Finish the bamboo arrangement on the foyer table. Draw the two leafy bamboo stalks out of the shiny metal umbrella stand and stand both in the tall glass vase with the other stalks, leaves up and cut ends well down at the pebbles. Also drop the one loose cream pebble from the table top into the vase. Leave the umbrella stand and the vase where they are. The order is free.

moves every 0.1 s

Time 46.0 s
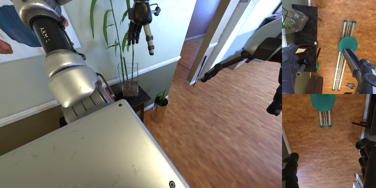C547 R563542294500600500444500583126t500425645i523574647m500574647r477574647e605500221 L501540365500600500556500417126t500576645i523426647m500426647r477426647e421501348 E556547

Rt500501500i500499500m500499500r500499500
Rt500496497i500498500m500498500r500498500
Rt500506502i500497500m500484505r500497500
Rt500508502i500496500m500484504r500496500
Rt500510504i500495501m500484504r500495501
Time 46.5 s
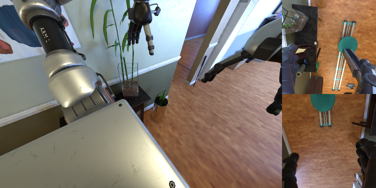C547 R563542294500600500444500583118t500427645i523570647m500563650r477570647e605500221 L501540365500600500556500417126t500576645i523426647m500426647r477426647e421501348 E556547

Rt500508503i500495501m500484503r500495501
Rt500507502i500494501m500484502r500494501
Rm500484501
Rt500504500i500496500m500484500r500496500
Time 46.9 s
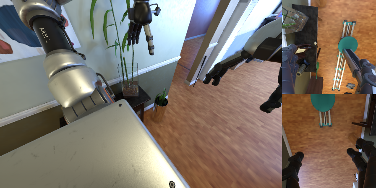C547 R563542294500600500444500583091t500436648i523564648m500545653r477564648e605500221 L501540365500600500556500417126t500576645i523426647m500426647r477426647e421501348 E556547

Rt500504500i500496500m500484500r500496500
Rt500505500i500496500m500484499r500496500
Rt500506500i500496500m500484498r500496500
Rt500507500i500496499m500484497r500496499
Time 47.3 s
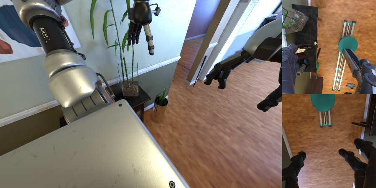C547 R563542294500600500444500583071t500440648i523560648m500529652r477560648e605500221 L501540365500600500556500417126t500576645i523426647m500426647r477426647e421501348 E556547

Rt500507499i500496499m500484496r500496499
Rt500508499i500495499m500485495r500495499
R501500501500500501500t500509499i500495499m500485495r500495499
R503501501501500502500t500510499m500486494
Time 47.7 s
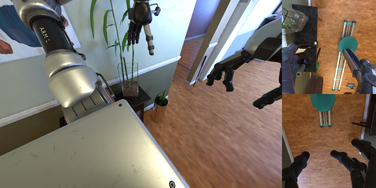C547 R563542294500600500444500583045t500448648i523554647m500511648r477554647e605500221 L501540365500600500556500417126t500576645i523426647m500426647r477426647e421501348 E556547

R506502502502499503500t500511498i500497500m500486493r500497500
R509503503503499505500t500511497m500488493
R511503504503499507500m500491494e514516496
R514504505504499507500m500494495e516519495
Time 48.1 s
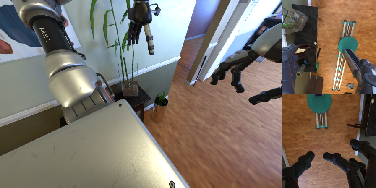C547 R567543295492600504443492582015t500461645i523551647m500494639r477551647e610505219 L501540365500600500556500417126t500576645i523426647m500426647r477426647e422501348 E556547

R516506505505500508500m500496496e518522493
R519507505506500510500m500497496e520525490
R523508506507500510500m500497496e521528488
R527510505508500510500m500497496e521530486
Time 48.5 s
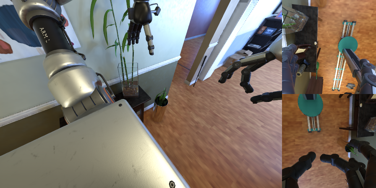C547 R575546298478597513445477580009t500463645i523551647m500490634r477551647e618516215 L501540365500600500556500417126t500576645i523426647m500426647r477426647e421501348 E556547

R531513504508501511500m500497496e522536483
R534516503509502512500m500498496e522541481
R539520502510503511500m500498496e520541479
R543524500510504511500m500498496e518544475
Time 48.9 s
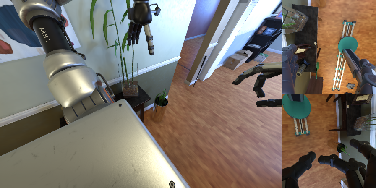C547 R590553300463589526453457577006t500463645i523551647m500487629r477551647e628533206 L501540365500600500556500417126t500576645i523426647m500426647r477426647e421501348 E556547

R546528497510506510500m500498496e515546472
R550533493510507509500m500498496e513548468
R553538488510508508500m500499496e509549465
R555545482510510506500m500499496e505549459
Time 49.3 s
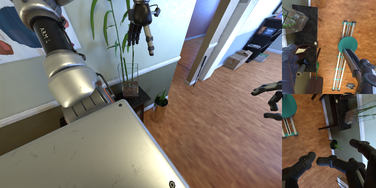C547 R612567297454577544468440573004t500463645i523551647m500484625r477551647e633555192 L501541365500600500556500417126t500576645i523426647m500426647r477426647e421501348 E556546

R557551475509511505500m500499496e500551455
R558554469508512503500m500499496e496544453
R557561461506513501500e491542450
R556564451504514499500e486540447
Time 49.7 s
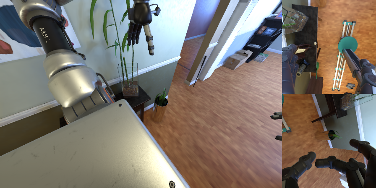C547 R637592284459568560485430569003t500463645i523551647m500483620r477551647e631575171 L501541365500600500556500417126t500576645i523426647m500426647r477426647e421501348 E556547

R553566442502514496500e482533445
R549568434500513494500e478526443
R553565428499517491500e476518444
R570546437501528486500
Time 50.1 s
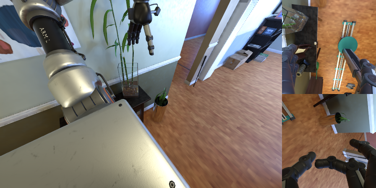C547 R658618259476569568493429570003t500463645i523551647m500483619r477551647e622587147 L501540365500600500556500417126t500576645i523426647m500426647r477426647e421501348 E556547

R583517454506535483500
R583494462512534481500e488497473
R575480462515530478500e489494474
R563469460516525477500e488494475
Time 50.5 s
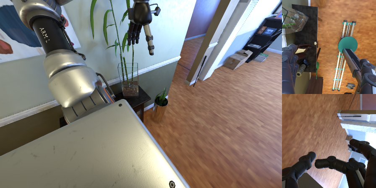C547 R699622235534557575506419558003t500463645i523551647m500483619r477551647e616586133 L501540365500600500556500417126t500576645i523426647m500426647r477426647e421501348 E556547

R550461459517518476500e488494477
R535456461518511475500e488493478
R520457465519506479500e488495481
R511472470523504493500e491498487
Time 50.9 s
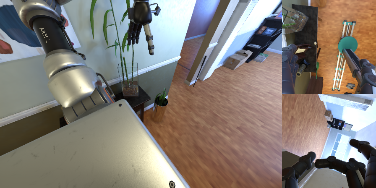C547 R715603218562521576486408536003t500463645i523551647m500483619r477551647e611582123 L501540365500600500556500417126t500576645i523426647m500426647r477426647e421501348 E556547

R509494474527503508500e495503495
R509508476527502517500e497506499
R507512477526501521500e498506500
R504513477525500522500e498505500
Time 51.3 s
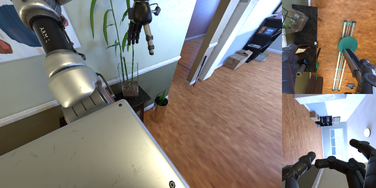C547 R719604206562504578508400499003t500463645i523551647m500483619r477551647e609582121 L501540365500600500556500417126t500576645i523426647m500426647r477426647e421501348 E556547

R500512478524498521500e498504500
R497512479522497520500e499504500
R496512479520496520500e498503499
R494512480519494521500e498502499
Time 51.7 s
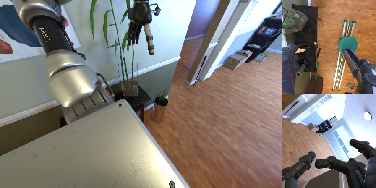C547 R718609197560497580536412470003t500463645i523551647m500483619r477551647e608584120 L501540365500600500556500417126t500576645i523426647m500426647r477426647e421501348 E556547

R492511481517493521500e498502499
R491511482516493520500e498502500
R490511482514493520500e499502500
R489510484513493520500e498502499
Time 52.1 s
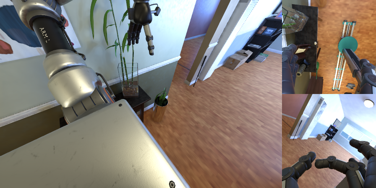C547 R713614188551494586568441455003t500463645i523551647m500483619r477551647e607584120 L501540365500600500556500417126t500576645i523426647m500426647r477426647e421501348 E556547

R488509485511493519500e498500498
R488509485510492518500e499500500
R488508486509493518500e498502499
R488508488508493517500
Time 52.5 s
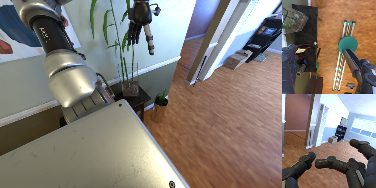C547 R708618181544494590585471457003t500463645i523551647m500483619r477551647e606585119 L501540365500600500556500417126t500576645i523426647m500426647r477426647e421501348 E556547

R489507488507494516500
R490507490505494515500
R490506491504494513500
R491505492504495512500
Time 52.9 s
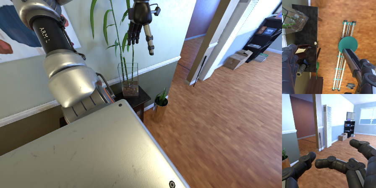C547 R703621176537496593593496463003t500463645i523551647m500483619r477551647e606585119 L501540365500600500556500417126t500576645i523426647m500426647r477426647e421501348 E556547

R492504493503496510500
R493503494502497508500
R495502495502498507500e498503499
R496502496502498506500
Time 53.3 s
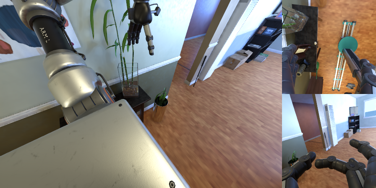C547 R700623173533496594594510468003t500463645i523551647m500483619r477551647e605585118 L501540365500600500556500417126t500576645i523426647m500426647r477426647e421501348 E556547

hold
R499500499500499501500
hold
R500500500
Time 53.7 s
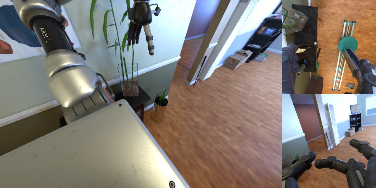C547 R699623173531497595594513469003t500463645i523551647m500483619r477551647e605585118 L501540365500600500556500417126t500576645i523426647m500426647r477426647e421501348 E556547

hold
hold
B500500501
B502500506
B504500512
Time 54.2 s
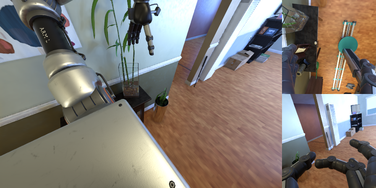C547 R699623173531497595594513469003t500463645i523551647m500483619r477551647e605585118 L501540365500600500556500417126t500576645i523426647m500426647r477426647e422501349 E556547

B506500519
B508500526
B510499533
B512499539
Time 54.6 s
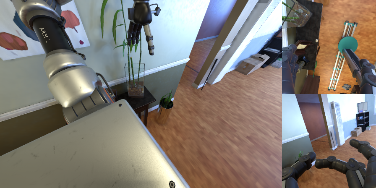C547 R699623173531497595594513469003t500463645i523551647m500483619r477551647e603585116 L501540365500600500556500417126t500576645i523426647m500426647r477426647e423501349 E556547

B514499545
B516497551
B519497556
B521496560
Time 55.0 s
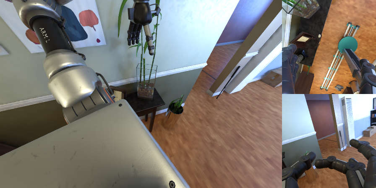C547 R699623173531497595594513469003t500463645i523551647m500483619r477551647e602585116 L501540365500600500556500417126t500576645i523426647m500426647r477426647e423501350 E556547

B522493565
B524492569
B526491573
B527489576
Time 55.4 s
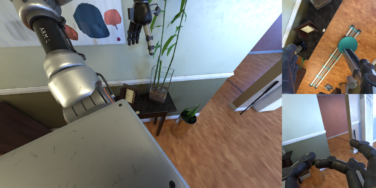C547 R699623173531497595594513470003t500463645i523551647m500483619r477551647e601586115 L501540365500600500556500417126t500576645i523426647m500426647r477426647e424501350 E556547

B527486578
B527483579
B527482581
B526480582
